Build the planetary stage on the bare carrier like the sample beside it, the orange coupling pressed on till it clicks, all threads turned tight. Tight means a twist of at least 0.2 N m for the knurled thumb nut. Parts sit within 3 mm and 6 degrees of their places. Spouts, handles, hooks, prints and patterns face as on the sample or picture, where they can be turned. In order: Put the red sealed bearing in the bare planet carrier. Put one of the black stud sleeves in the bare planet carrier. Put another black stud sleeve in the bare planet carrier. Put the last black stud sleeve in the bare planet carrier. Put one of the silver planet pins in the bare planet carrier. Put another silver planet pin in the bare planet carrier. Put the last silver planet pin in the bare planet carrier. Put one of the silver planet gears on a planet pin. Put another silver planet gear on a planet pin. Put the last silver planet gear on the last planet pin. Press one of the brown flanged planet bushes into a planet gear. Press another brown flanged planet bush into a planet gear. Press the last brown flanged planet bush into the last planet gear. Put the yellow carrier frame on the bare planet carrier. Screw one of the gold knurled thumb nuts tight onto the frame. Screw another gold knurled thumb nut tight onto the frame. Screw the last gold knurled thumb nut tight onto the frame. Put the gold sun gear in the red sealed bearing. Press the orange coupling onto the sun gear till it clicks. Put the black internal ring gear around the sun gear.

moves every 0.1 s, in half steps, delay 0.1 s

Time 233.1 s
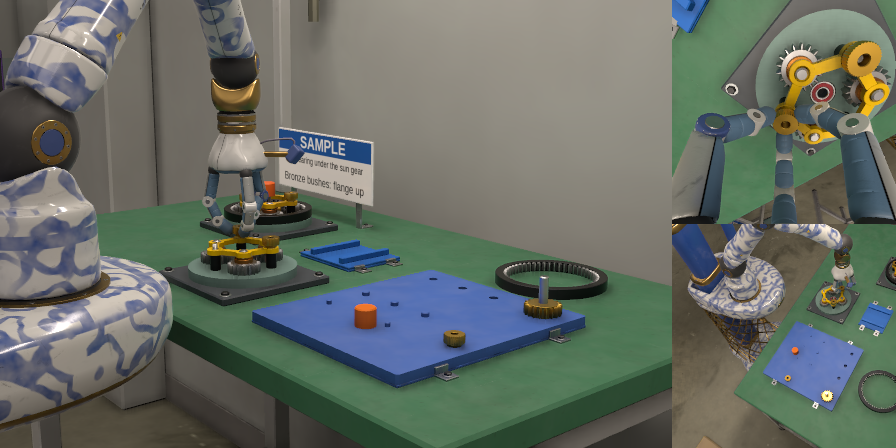C512 R461579614501600500437501422020t500483645i518510645m486509646e448465551

R502500500500598500500i479489488m521487486
R502500500500614500500
R500500500500618500500m521488486
R500500500502618500500
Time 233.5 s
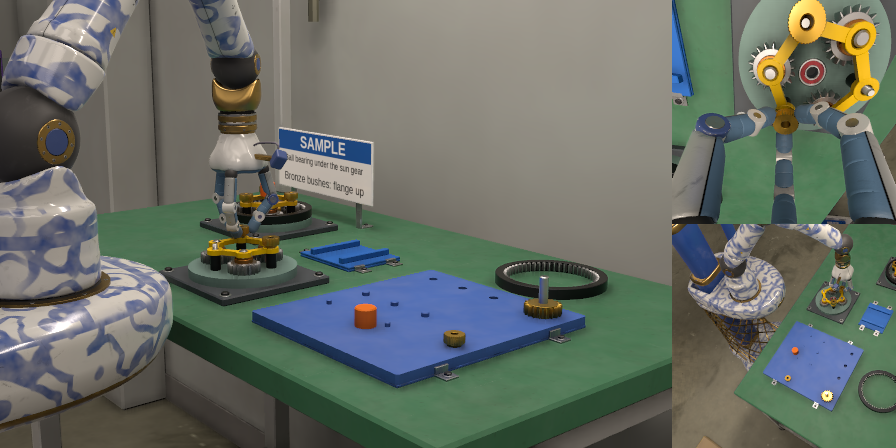C512 R461579614501600500402501480020t500483645i518510645m486508646e444464553

R500500500502616500500
R500498500500616500500e466496516
R498500500500616500500
R498500500500616500500
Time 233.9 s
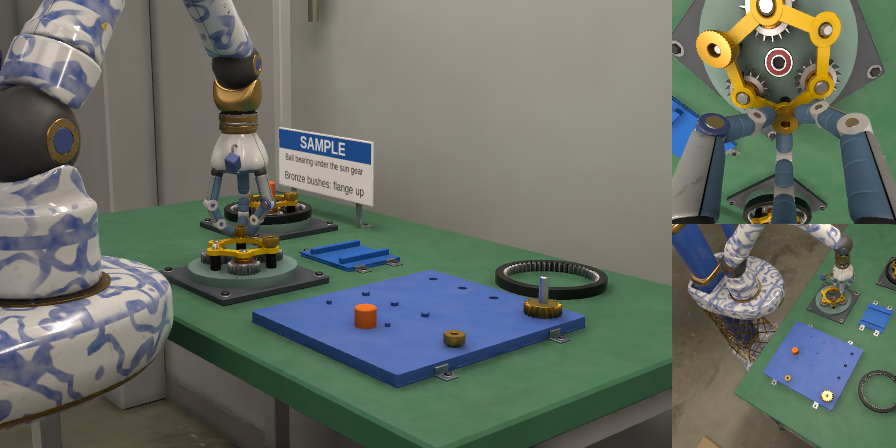C512 R461579614501600500427501568020t500482645i518509645m487508645e436463556

R498500500500616500500
R498500502500616500500
R498500502502616500500
R498500502502616500500i479491489m521489487
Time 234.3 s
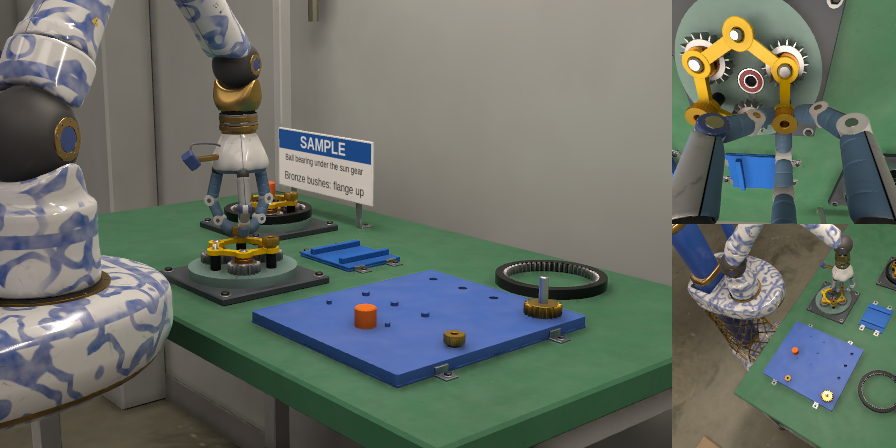C512 R462579613501600500490500600020t500482645i517509645m486507645e432463558

R498498504502616500500
R498498504502616500500e466506516
R498500504502616500500
R497500506502616500500
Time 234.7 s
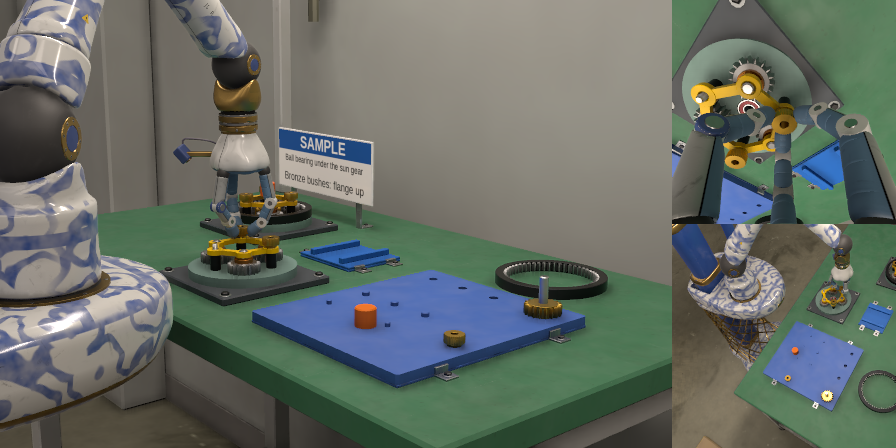C512 R461579613501600500567499574020t500482645i516510645m485507646e426464561

R499500506502616500500
R499500506502616500500t500516491i482490489m523490486
R499500506502616500500
R501500506502616500500
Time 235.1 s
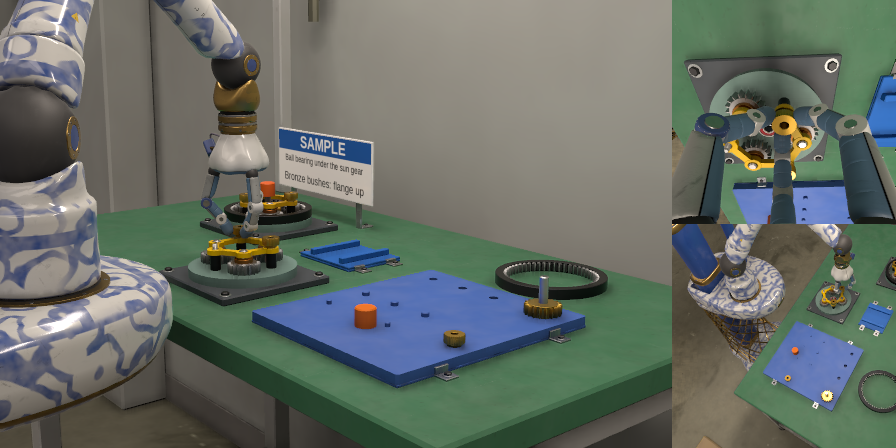C512 R461579613501600500600499500020t500482645i515510645m484507646e420466564

R501498506500616500500e463516520
R503498506500616500500
R503500504502616498500i483488489m524490485
R503498504502616498500
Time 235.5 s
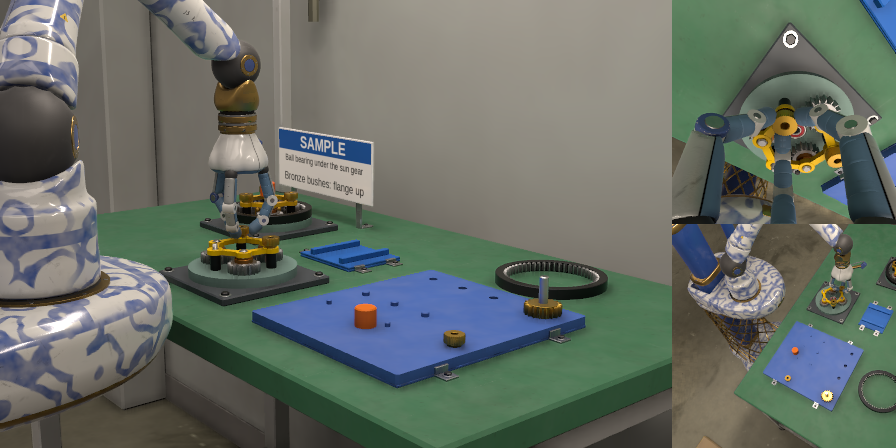C512 R461579613500600500567499426020t500483644i515511645m484508646e413469567

R503498504502616498500
R503500504502616500500
R504498502502608500500e467526520
R504498502500570500500
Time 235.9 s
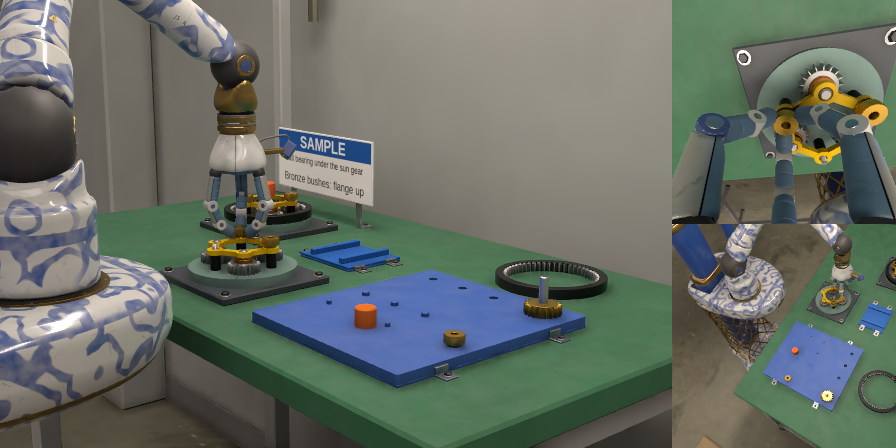C512 R460579613500600500482501402020t500483644i517511645m485509646e405474572

R504498502500528498500
hold
hold
R506498501500494500500t500510495i485490492m518491490
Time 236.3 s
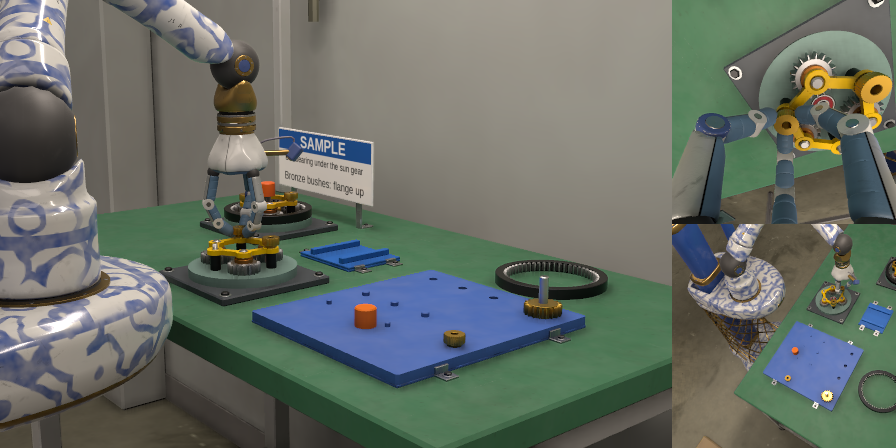C512 R460579614501600500469501405020t500484644i517511645m486509646e403475572

R506498499500486500500t500504499i495497498m506497498
R506498499500470500500t500499500i501500500m499500500
R506498497500452498500t500499500i501500500m500501500
R504498497500430498500t500499499i502500500m501501499
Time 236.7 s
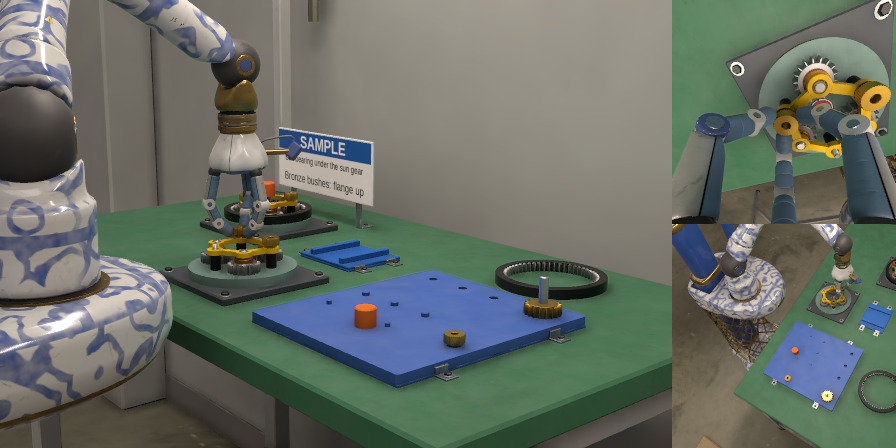C512 R461578614501600500483501401023t500482644i518512646m482510647e404474572

R502500496498414500500i501500500
R502500498498406500500i500499500
R502500498498404500500i499499500m504500499
R500500498500404500500
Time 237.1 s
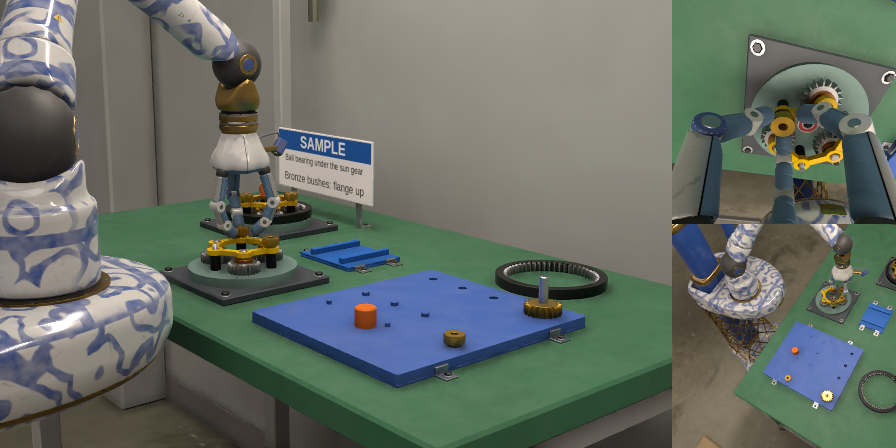C512 R461578613501600500550499413026t500480644i518511646m482511647e410470568

R500500498500406500500m505500499
R500500498500406500500t500503499m505499498
R500500500498406500500
R500500500498406500500
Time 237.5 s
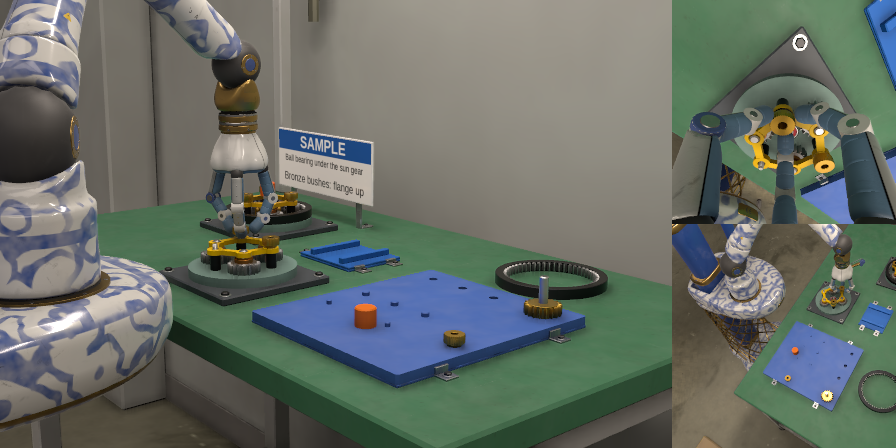C512 R461578613501600500593499464024t500480644i518511646m484511646e416467565

R500498500500414500500t500504499
R502498498500444500500
Rt500504499m503498498
Rt500505498m503497498
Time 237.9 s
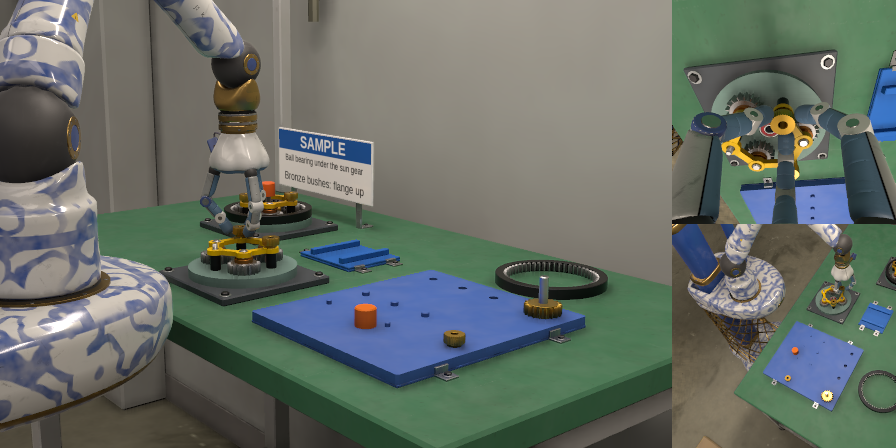C512 R461578613501600500600499505024t500480645i518511646m485512646e420465564

hold
Rt500498501i500499501m499498500
R502500500500506500500t500496502i498498501m498499501
R502500500500512500500m497499501e491504505
R500500500500524500500i496498500
